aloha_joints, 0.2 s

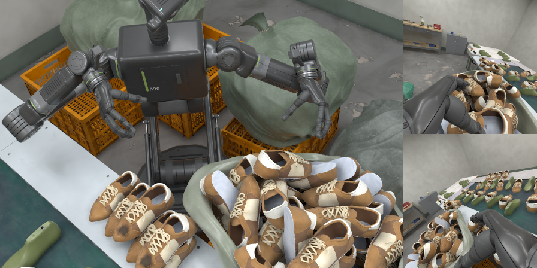R joints 95 43 -37 134 -108 88 -57, 412 -54 1142, 18 85 -49, 97 -25 -7, 96, tips 15 -12 123, 21 106 124, 4 106 125, -13 107 122, -28 104 102. L joints 24 60 40 129 -113 96 -99, 428 411 1060, 58 -51 -63, -68 -73 -2, 96, tips 15 12 123, 21 -106 124, 4 -106 125, -13 -107 122, -28 -104 102. Torso joints 178. Camera 1428 171 2151, -67 -3 -74, 4 100 -8
[0.417, 1.051, 0.706, 2.258, -1.980, 1.674, -1.727, 1.00, 0.015, 0.012, 0.123, 0.021, -0.106, 0.124, 0.004, -0.106, 0.125, -0.013, -0.107, 0.122, -0.028, -0.104, 0.102, 1.666, 0.753, -0.649, 2.344, -1.885, 1.528, -1.003, 1.00, 0.015, -0.012, 0.123, 0.021, 0.106, 0.124, 0.004, 0.106, 0.125, -0.013, 0.107, 0.122, -0.028, 0.104, 0.102, 0.178]

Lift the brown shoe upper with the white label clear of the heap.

[0.355, 0.981, 0.745, 2.204, -1.928, 1.622, -1.991, 1.00, 0.015, 0.012, 0.123, 0.021, -0.106, 0.124, 0.004, -0.106, 0.125, -0.013, -0.107, 0.122, -0.028, -0.104, 0.102, 1.666, 0.753, -0.649, 2.344, -1.884, 1.528, -1.003, 1.00, 0.015, -0.012, 0.123, 0.021, 0.106, 0.124, 0.004, 0.106, 0.125, -0.013, 0.107, 0.122, -0.028, 0.104, 0.102, 0.178]
